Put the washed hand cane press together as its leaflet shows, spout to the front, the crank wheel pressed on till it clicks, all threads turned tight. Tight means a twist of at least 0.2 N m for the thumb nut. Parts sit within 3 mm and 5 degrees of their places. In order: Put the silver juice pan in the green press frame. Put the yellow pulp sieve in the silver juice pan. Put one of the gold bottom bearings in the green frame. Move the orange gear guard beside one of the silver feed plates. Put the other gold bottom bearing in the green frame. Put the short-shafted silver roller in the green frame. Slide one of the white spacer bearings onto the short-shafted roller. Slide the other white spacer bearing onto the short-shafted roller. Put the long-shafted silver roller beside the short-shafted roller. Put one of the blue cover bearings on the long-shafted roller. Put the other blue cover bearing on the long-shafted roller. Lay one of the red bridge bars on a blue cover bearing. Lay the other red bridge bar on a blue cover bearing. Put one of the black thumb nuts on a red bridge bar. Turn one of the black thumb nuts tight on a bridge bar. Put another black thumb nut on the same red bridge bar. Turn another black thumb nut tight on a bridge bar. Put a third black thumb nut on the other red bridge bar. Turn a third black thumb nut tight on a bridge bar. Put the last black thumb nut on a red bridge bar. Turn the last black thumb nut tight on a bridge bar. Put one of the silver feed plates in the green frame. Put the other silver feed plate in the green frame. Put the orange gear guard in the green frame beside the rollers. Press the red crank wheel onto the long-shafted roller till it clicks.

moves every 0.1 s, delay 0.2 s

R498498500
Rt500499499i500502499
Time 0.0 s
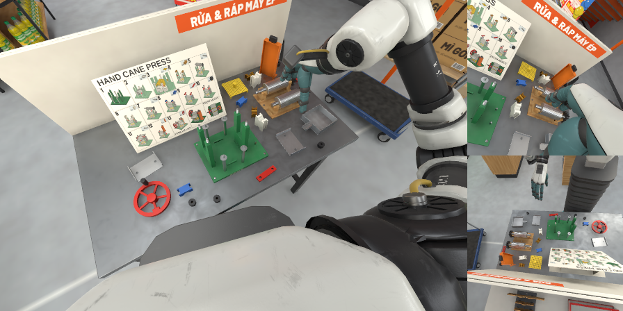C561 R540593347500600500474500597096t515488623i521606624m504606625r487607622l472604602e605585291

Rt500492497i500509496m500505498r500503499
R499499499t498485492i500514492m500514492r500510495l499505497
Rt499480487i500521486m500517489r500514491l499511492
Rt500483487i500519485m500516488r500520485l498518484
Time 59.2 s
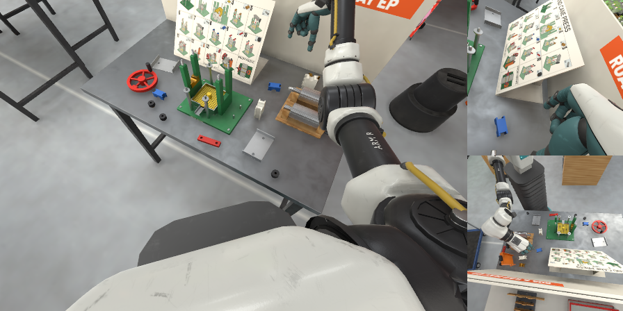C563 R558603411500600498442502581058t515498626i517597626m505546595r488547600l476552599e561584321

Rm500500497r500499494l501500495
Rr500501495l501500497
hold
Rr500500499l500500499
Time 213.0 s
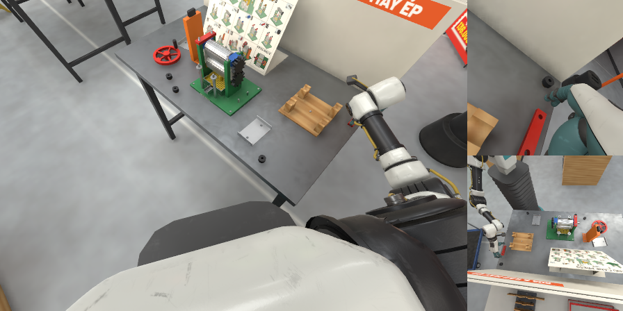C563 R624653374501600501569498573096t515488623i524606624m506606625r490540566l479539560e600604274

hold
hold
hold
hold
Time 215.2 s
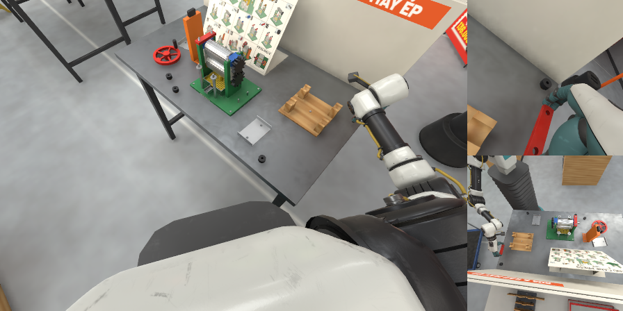C563 R624649374501600501569498573082t515499625i523596626m506596625r490540560l479540554e602602273

Rt501522501
Rt501521501i499490501m499490500r500501498l500501499
R493490501t501522501l500501499
R485479504t502525500i499488501m500488499r499501499
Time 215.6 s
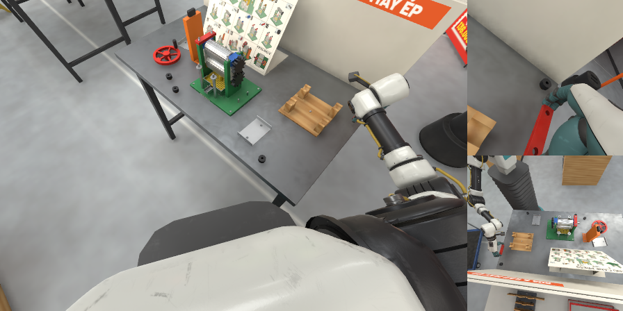C563 R624649374501600501569498573083t515498625i524596626m506596625r490541557l478541552e602602273

R473470508t502526500r499502499
R460467511500501500500
R452466514t501524500
R448466516
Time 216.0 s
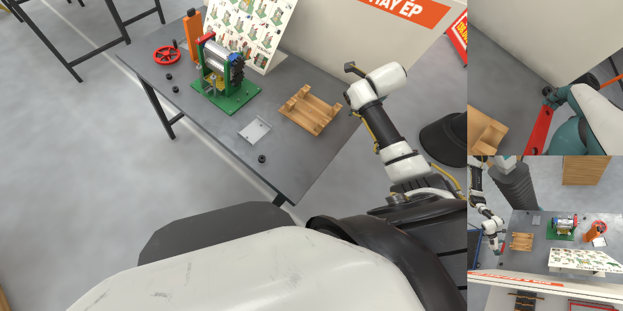C563 R615640376501600501569498572082t516498625i524596626m506596625r490543556l478542551e601602276

R448468516500500500500t500522501i500489501m499489500
R448470516501501500500t500521501i500490501m499490500
R447470516t500520501m500491500
R448470515
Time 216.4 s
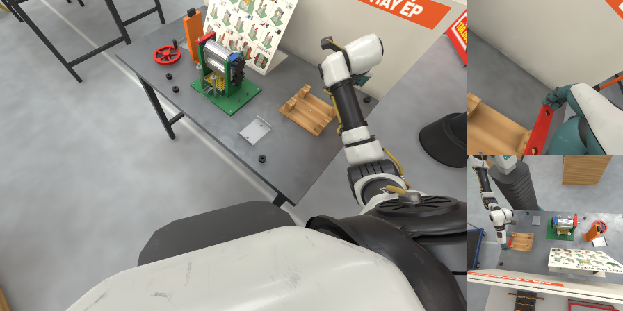C563 R593626383501600502570498572082t516498625i524596626m506596625r490543556l478542551e583610288

R447469515t500522501m500490500
R447470515500500499500
R447471515501501499500
R446471515t501524500i499489501m500489500
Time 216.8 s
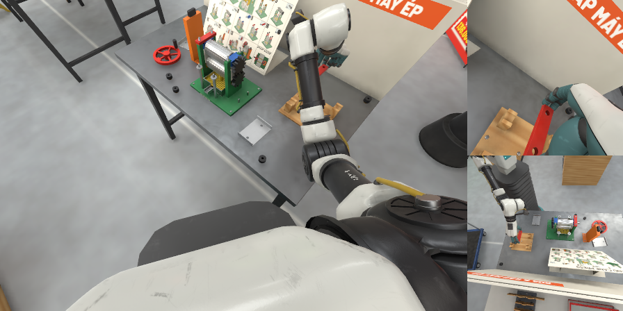C563 R571614390501600502570498571083t515498625i524596626m506596625r490543556l478542551e558610302

R446470515t501525500i499488501m500488500
R448470515
R448470515501501500500t501524500
R448470515t501523500
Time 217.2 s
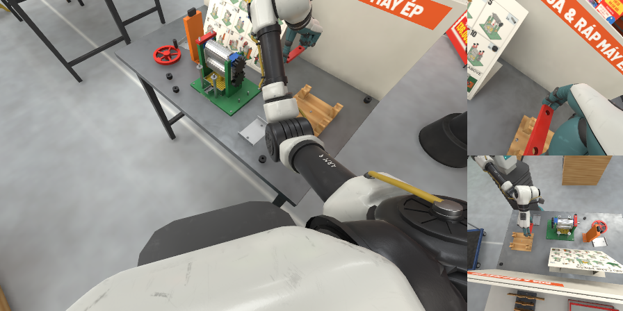C563 R547602397502600503571497570082t515499625i524596625m506596625r490543556l478542551e534601312

R453472513
R463476510t501522501i499489501m500489500
R477485506t501521501
R491493501t501520501i499490501m500490500
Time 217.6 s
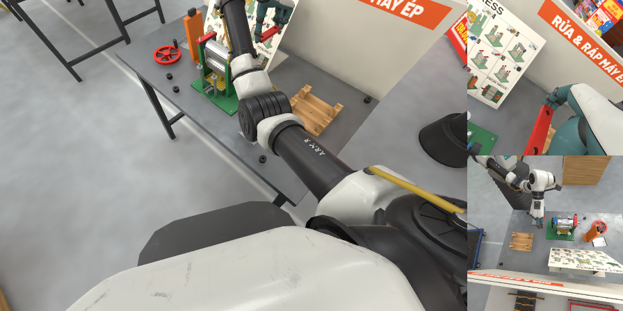C563 R527590404503600503571496570082t515499624i524596625m506596625r490543556l478542551e518586317

Rt501521501
hold
Rt501522501
R499501499
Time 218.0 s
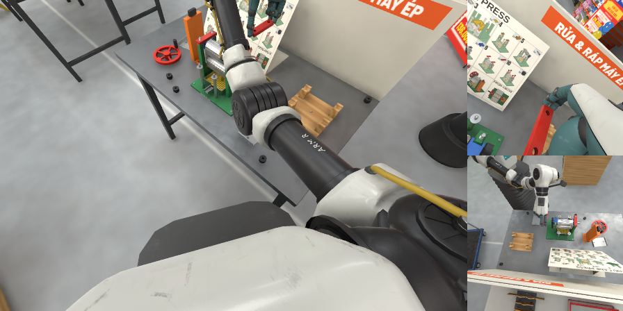C563 R523588405502600503571496570083t515498625i523596625m506596625r490543556l478542551e515581318

R498509499e500510501
R499518499t501524500i500489501m499489499e500520502
R499526499e500527502
R500520499e500524503
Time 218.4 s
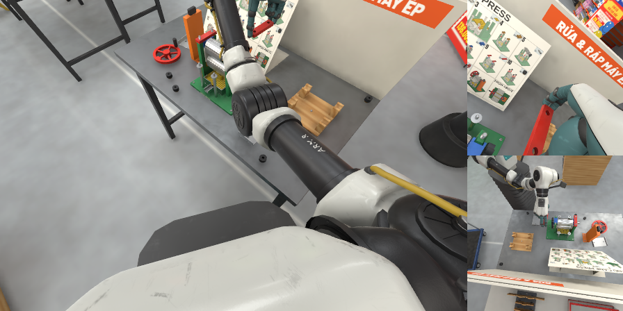C563 R523589405502600504571496570083t515498625i523596625m506596626r490543556l478542551e515581317

R499517498t501523500e499523503
R499515498t501522501m500489500e499522504
R499516498t501520501i499490501m500490500e499522504
R500515498t501519501e499522504
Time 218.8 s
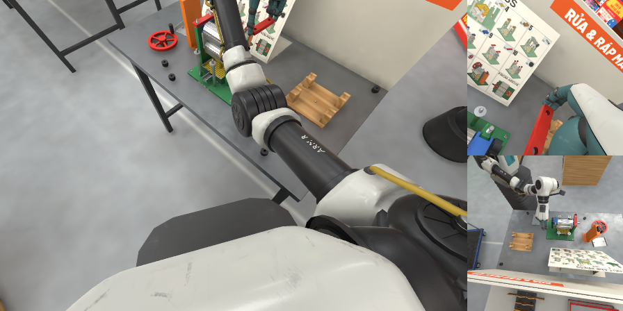C565 R524590402502600503571496570082t515499624i524596625m506596625r490543556l478542551e515583315

R500509499m500491500e499519506
Re499510505
R499496498
hold
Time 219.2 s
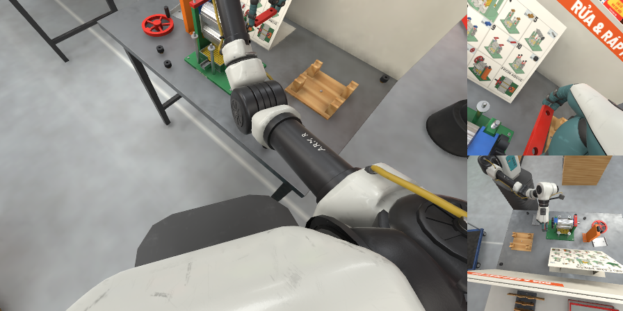C566 R525587398502600503572496570083t516498625i523596625m506596625r490543556l478542551e516583313

hold
hold
R494488500
R486476501499500499500
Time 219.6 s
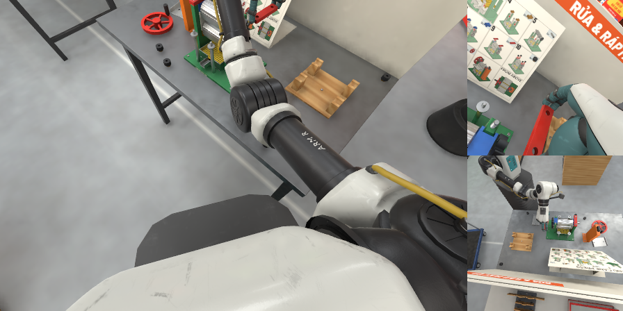C566 R525586398502600504572496570083t516498625i523596625m506596625r490543556l478542551e515583314

R473475502498499499500
R463482502497498499500
R462494503498498499500
R467505503498498500500t500519501i500491501
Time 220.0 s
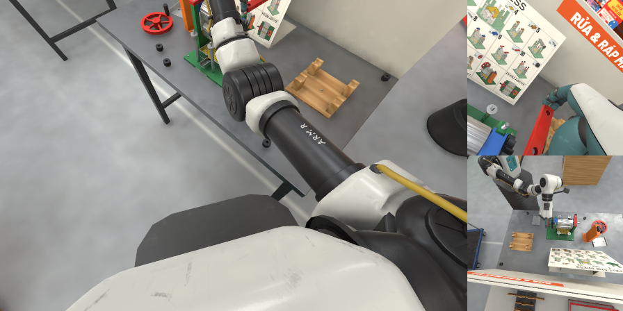C566 R516578399503600501571497571083t516498625i523596625m506596625r490543556l478542551e512576315

R479515501
R490518500
R496513499500500500500
hold
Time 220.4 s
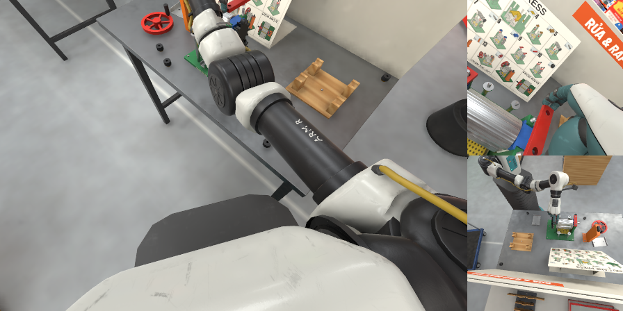C566 R505582400504600498569499572083t516498625i524596625m506596625r490543556l478542551e506569314

hold
hold
R499498498499499499500
R499499498498498498500
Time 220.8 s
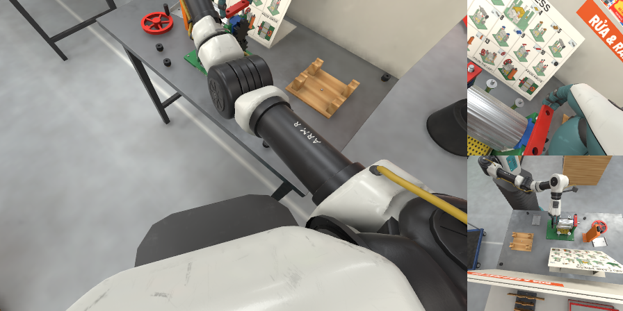C566 R504584400504600498569499572083t516498625i524596625m506596625r490543556l478542551e506571314

R500501498
R500505498
R500507498
R499507498
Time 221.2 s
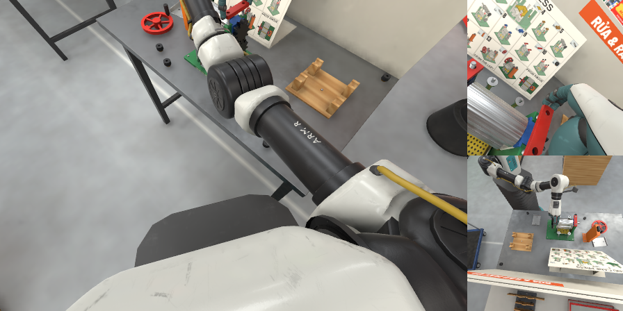C566 R505585400505600497568499573083t516498625i524596625m506596625r490543556l478542551e506570314

R499506498
R499506498t499515501i500493501m500493500
R499503499t500505500i500498500m500498500
Rt500499500i500501500m500501500
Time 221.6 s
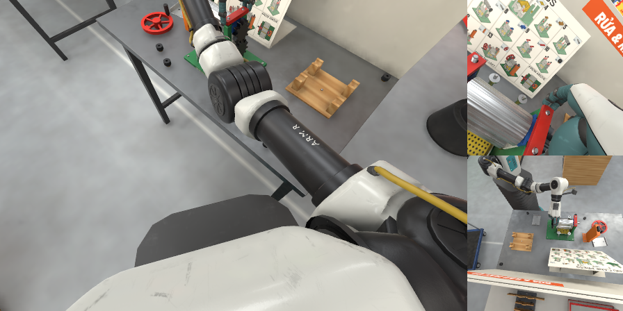C566 R505589400505600497568499573083t515498625i524596625m506596625r490543556l478542551e506573313

Rt500497500i500503500m500503500
Rt500495500i500505500m500505500
Rt500493499i500507499m500508500r500498504l500498504
Ri500504500m500505500r500499503l500499503
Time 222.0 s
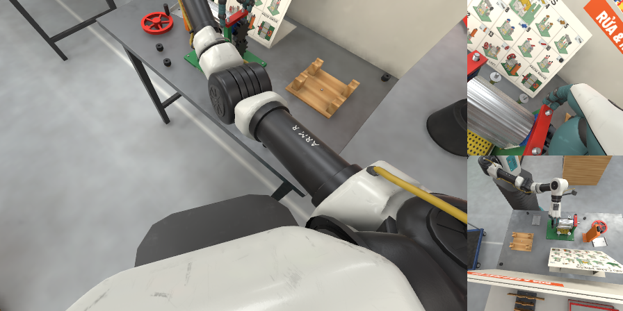C566 R504590400505600497568499573088t515495624i524598625m506598625r490543556l478542551e506574313

Rt500497500i500502500r500498507l501498506
Rr500499504l500500503
Rr500500504l500500503
Rr500500502l500500502
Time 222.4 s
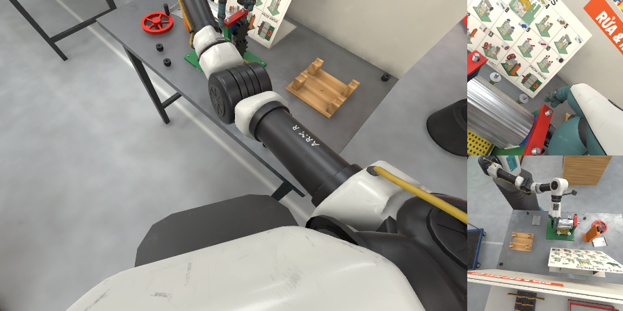C566 R504590400505600497568499573096t515489623i524604625m506604625r490541561l478540555e506574313

Rr500500502
Rr500500502
Rr500500502l501500501
hold
R500496498r500499501
R500485498l500499501
R500473498
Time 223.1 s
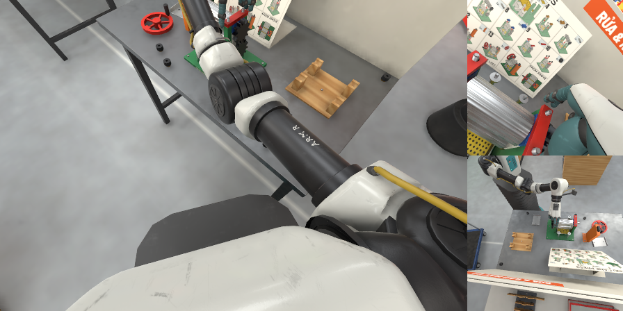C566 R504590400505600497568499573096t515489624i524604625m506604625r490541566l479540559e506574313

R506473498500498499500
R516480498499496499500t500508501i500495500m500494500
R533492496499494497500t500515501i500488500m500488500
R548502495499491496500i500488500m500488500
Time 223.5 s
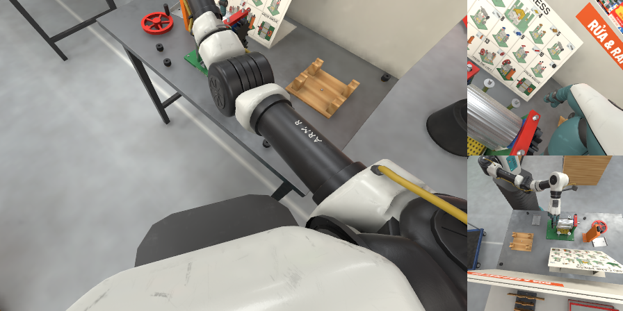C566 R507581400506600497566498575096t515489624i524604625m506604625r490540566l478539560e506570314

R555510495498489496500t500511500i500489500m500488500
R557512495499489495500t500511500i500488500m500488500
R557515494499489495500t500513500i500488500m500488500
R556515493498488495500t500505500i500494500m500492500
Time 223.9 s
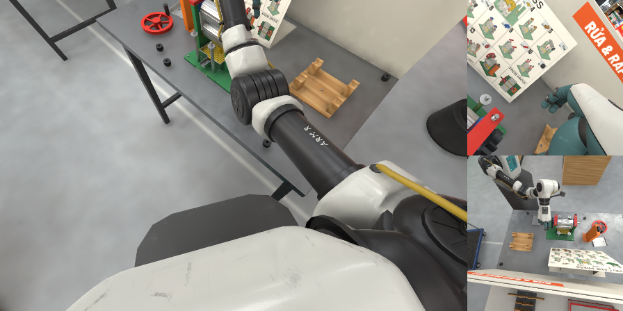C566 R528583399512599496555497583069t515505625i524589625m506589625r490540566l478539560e516579315

R557515494499488495500t500511499i499496500m500495499r500500499l501500499
R557516494499489495500t500501500i500496500m500496500r501500500l501500500
R557516494498489495500t500503500r501500500
R557516494499489495500t501514498i500491499m500491499r500500499l500500499
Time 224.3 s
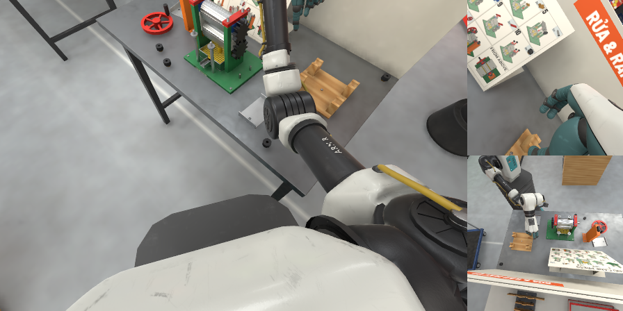C566 R554591397520598497539495592047t515517624i523580625m506579625r490540566l479539559e534592314

R557517494499489495500t500501500i500499500m500499500r499500500l500500501
R556517494499489495500t500498500
R556516494499489496500r500500501l500500501
R556517494499489496500
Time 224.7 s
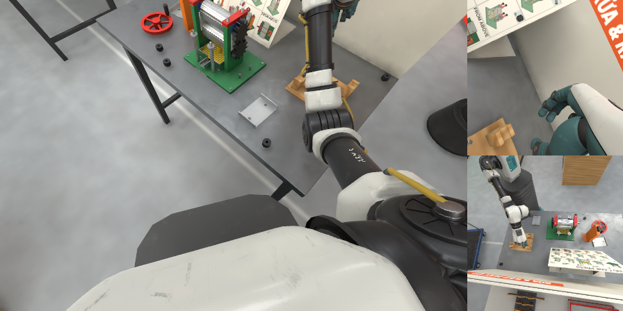C566 R579599395528596499522495597035t516524624i524574625m506574625r490540565l479539559e557599309

R557517494499488495500
R556517494499488495500
R556516494499489496500
R558516494499489496500
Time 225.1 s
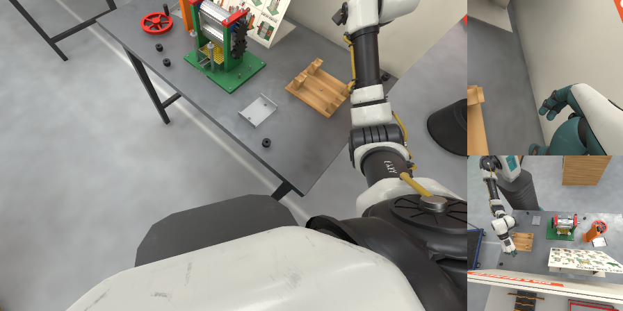C566 R605607393535594502504496600043t515518624i524576625m506576625r490540566l479539560e582599299

R557515494499489495500
R554515494499489495500
R547513495500491496500
R539509495500493497500
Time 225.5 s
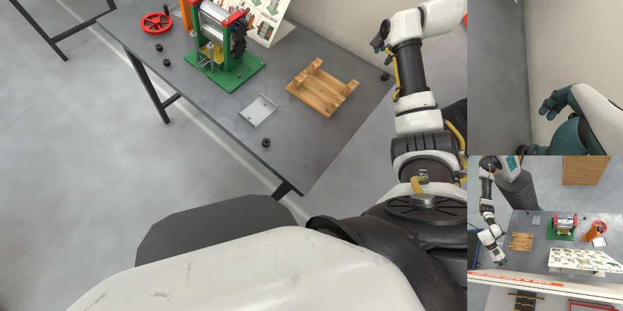C566 R630615392540591506487499599043t515518624i524576625m506576625r490540566l479539560e599591290

R521504496500495498500
hold
hold
hold
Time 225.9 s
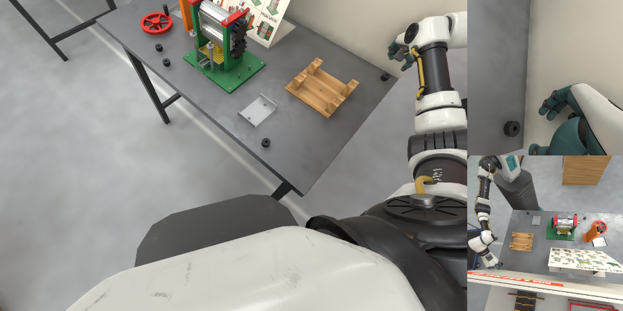C566 R644619391543590510478500597043t515518624i524576625m506576625r490540566l479539560e604586288

R498503499500508500500
R498510498500515500500
R497518499500518500500
R497523499500519500500
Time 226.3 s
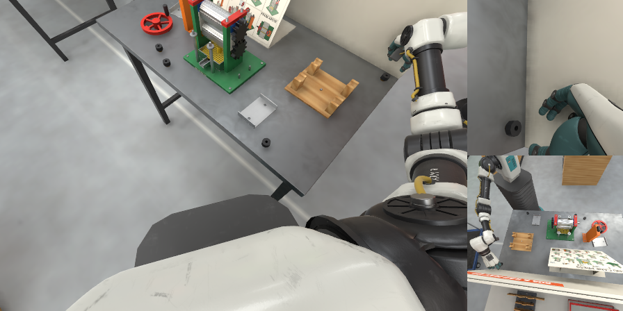C566 R643621391543590506485500599043t515518624i524576625m506576625r490540566l479539560e603587289

R497525498500512500500
R498524498501504499500
R499514498
R499503498
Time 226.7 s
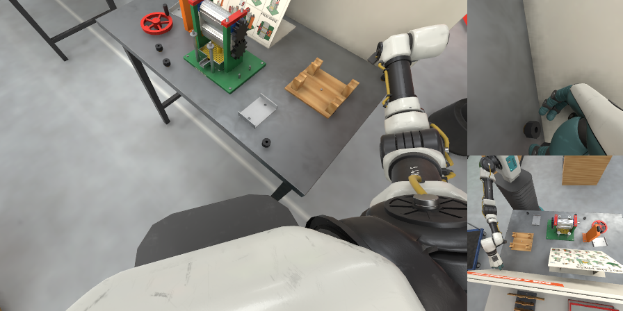C566 R643631390543590497506500600043t515518624i524576625m506576625r490540566l479539560e595593292

R499498498500500500500
hold
Rt500507500i500494500m500494500
Rt500513500i500488500m500488500
Rt500513500i500488500m500488500
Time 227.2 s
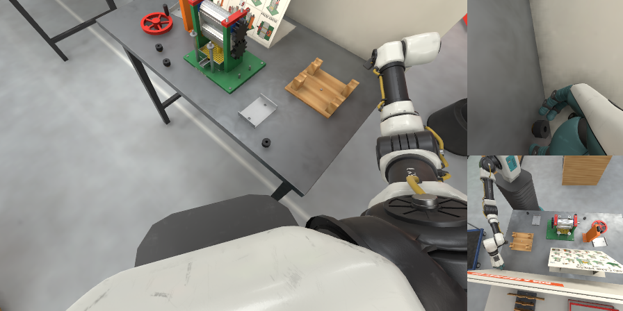C566 R643634390544590497507500600043t515518624i524576625m506576625r490540566l479539560e594595292

Rt500505499i500498499m500498499
Rt501518494i499491497m500492496r500500498l500500498
Rt503533486i498484494m499485493r500500497l501500497
R499496499t505541479i497478492m499478490
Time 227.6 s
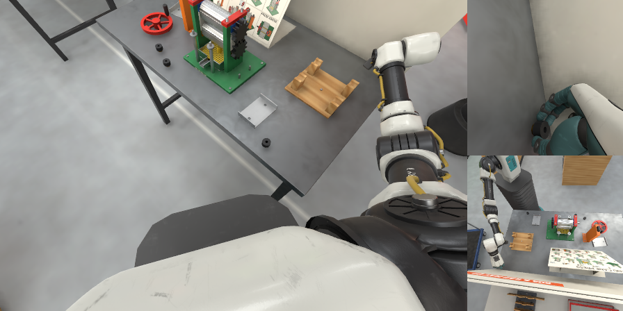C566 R643634390544590497507500600023t515529624i524566625m506567625r490540566l479539560e594595292

R499490499t504533485i497483494m499482493r500500497l501501497
R499483499t503527489i498486496m500485494r500500497
R499478498t502526489i498487496l501500498
R500477498t501525490m500487495r500500497l500500498
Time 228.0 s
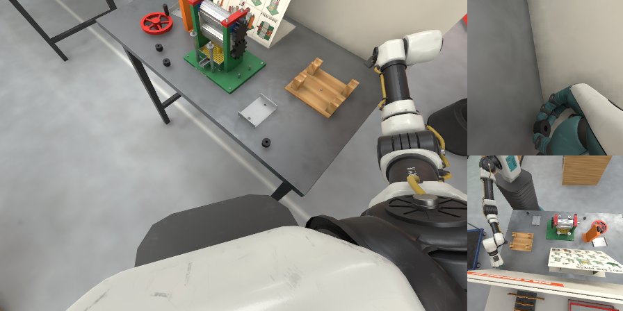C566 R643632390544590497507500600017t516533623i523563624m505565624r490540563l479539556e594595292

R500485498t501522491i498489496m500488495l500500498
R499493499t500520493i499490497m500489496r500500497l500500498
Rt500518493i499491497m500490496r500501497l500501498
Rt500517494l500501498
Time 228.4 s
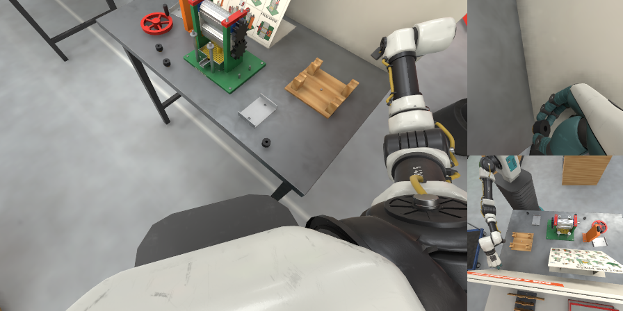C566 R643625390544590497507500600017t516532623i523564625m506565625r490540559l479540554e596592292

R497498498i498492497m499491496
R485497499499497501500r499501499l500501499
R472496500498493502500t500519493i498491497m500490496
R465495501498491503500t501521492i499490497m500489496r499502499
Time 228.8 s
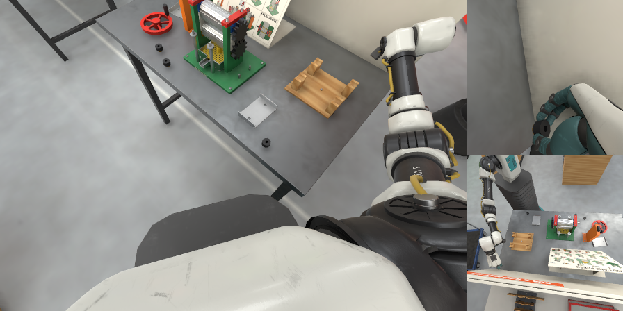C566 R642625390543590497506500600018t516531623i524563625m506565624r490541557l479541552e596593292

R466495501498491503500t501525490i499488496m500487495
R479497500499494502500t502528488i498486495m499485494
Rt501527489m500486494
Rt501523491i498489496m500488495
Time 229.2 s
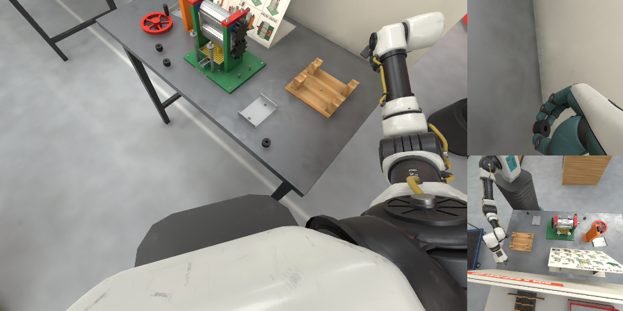C566 R628624391540592500493503600017t516532623i524563625m506565625r490543556l478541551e595595291

R500497499t500522492
Rt501521493i499490497
R499494499m499489496e498495502
R499488499e497490502
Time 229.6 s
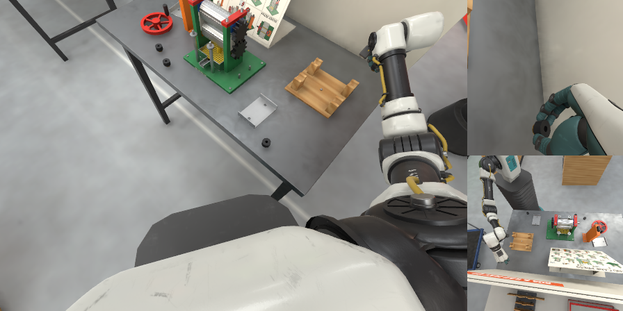C566 R627624391540592500493503600017t515532623i524563624m506565625r490543556l478541551e595595291

R499480499t501520493i498491497e496483502
R499477498t500519493e496479502
R499472498t500518493m500490496e496476502
R499474498e496477502
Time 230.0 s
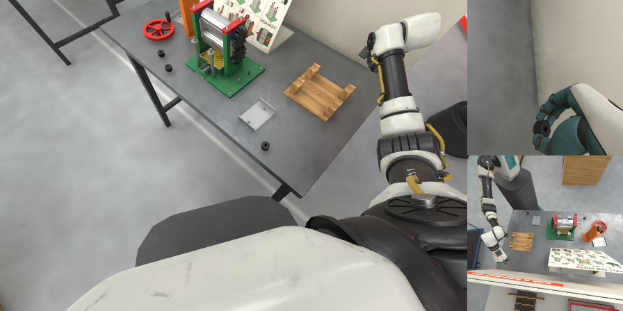C565 R627624393540592500493503600017t515532624i524563625m505565625r490543556l478541551e594596293

R499477499e496478502
R499479499e496479502
R499480499t501520493m501489496e497479501
R499479498t502523492i498489497m500487495e497478501
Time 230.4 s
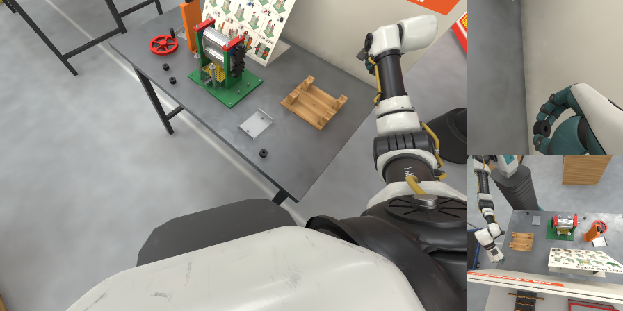C564 R626623397540592500493503600017t515532623i524563624m505565625r490543556l478541551e592596297

R499478498e497477501
R499477499i498488496e497477502
R499478499t501522492m500487495e497478502
R499481498e498479501
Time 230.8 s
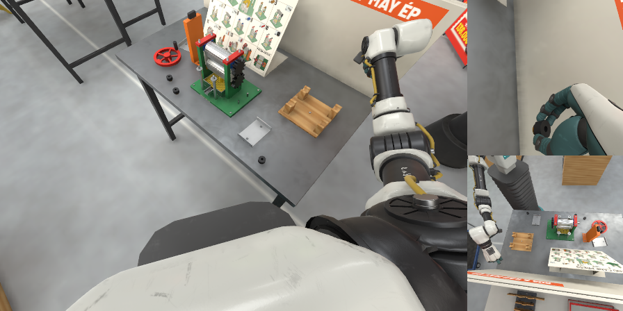C563 R625624399540592500492503600017t515532624i523563625m505565625r490543556l478541551e590596299

R500480498t501521493i499490497m500488496e498478501
R500478498e498477501
R499478499t501520493m500489496e498477502
R498479499t501519494i498491497e498478502
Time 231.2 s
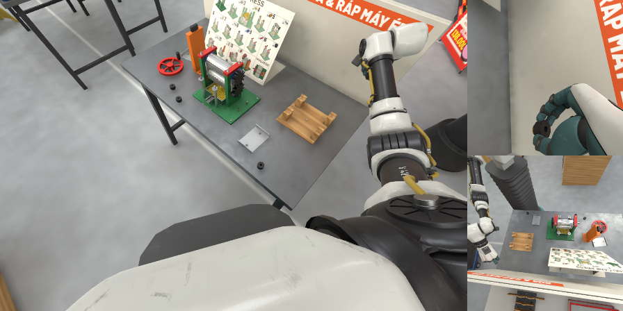C562 R625625401540592500493503600017t515531624i524562625m506565625r490543556l478541551e588596301

R498480498t501518494i498492497m500490496e498479501
R499484498t501517494e498480500
R500490498t501516495i499493498m500491497e498486501
Rm500491496
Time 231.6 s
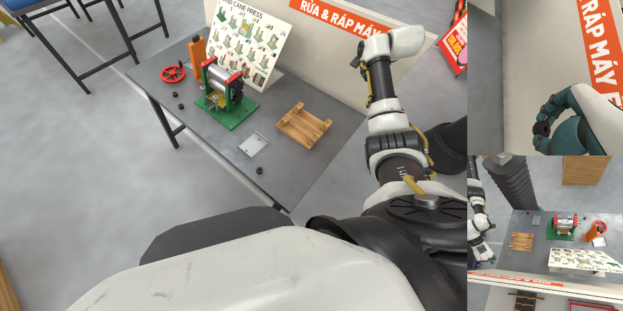C561 R624626402540592500493503600018t515531624i523563625m506565625r490543556l478541551e587597302

R499499498t501517495i499492498
hold
hold
hold
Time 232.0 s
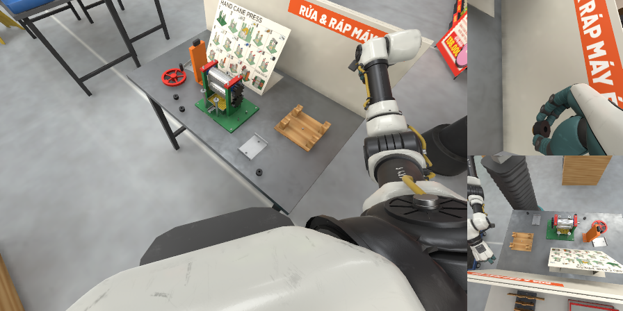C561 R624628402540592500492503600018t515531624i523563625m506565625r490543556l478541551e587596302

Rt501516495 B501501500
B504505500
B510511500
B517518500
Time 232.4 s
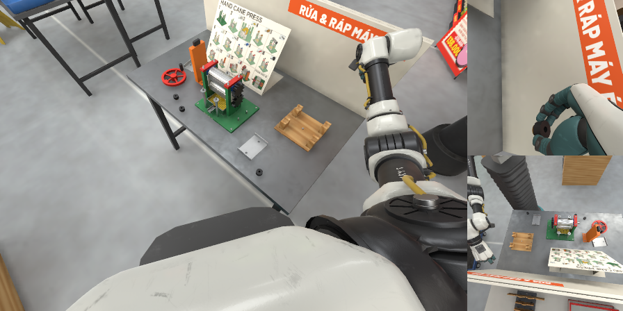C561 R624627402540592500492503600018t515531624i523562625m506565625r490543556l478541551e587596302

B523525500
R495498502499500499500 B528531500
B533537500
B538542500
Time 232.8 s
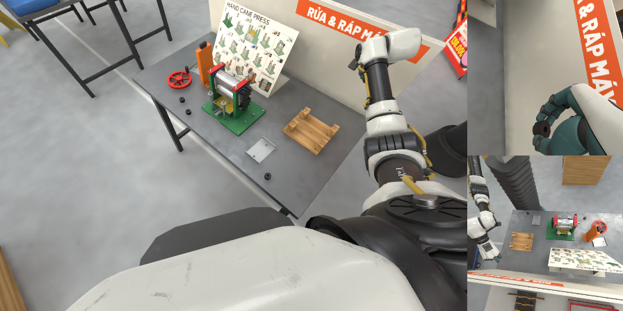C561 R623627402540592500492503600018t515531624i523562625m506565625r490543556l478541551e587596302

B541545500
Rt501515495i499493497m500492497 B543547500
B545549500
B545550500
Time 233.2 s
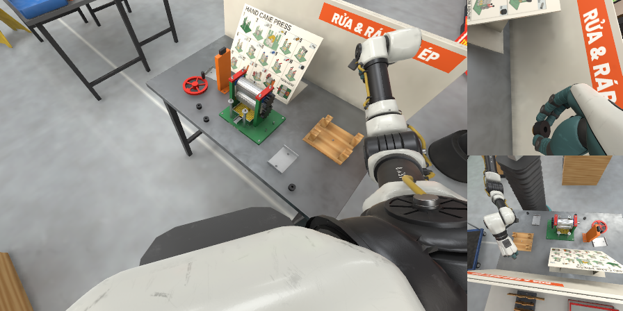C561 R624627402540592500492504600018t515531624i523562625m506565625r490543556l478541551e589596301

Rt501517495m500491497 B545550500
Rt501520493i499491497m500490496 B544548501
B542546501
B539543500
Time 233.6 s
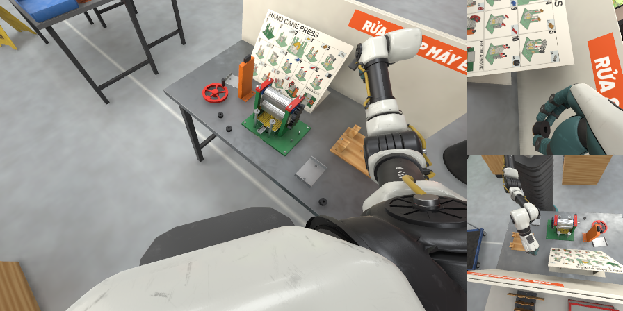C561 R624627402540592500493504600018t515531624i524562624m506565625r490543556l478541551e590596301

B535539500
B530533500
B525527500
B519521500
